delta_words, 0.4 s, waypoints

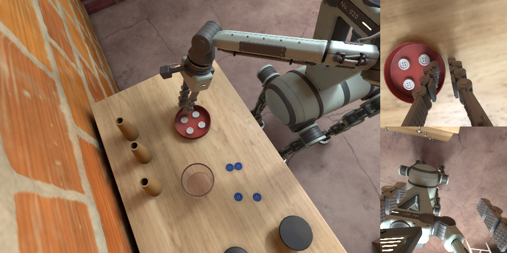R 144 297 592, 0 100 0, -40 0 92, 116. L -78 611 339, -31 94 -15, -44 0 90, 18. Camera 641, -9 91 40, 99 10 0

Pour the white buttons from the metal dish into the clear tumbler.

R right 0 L down 2 close 18
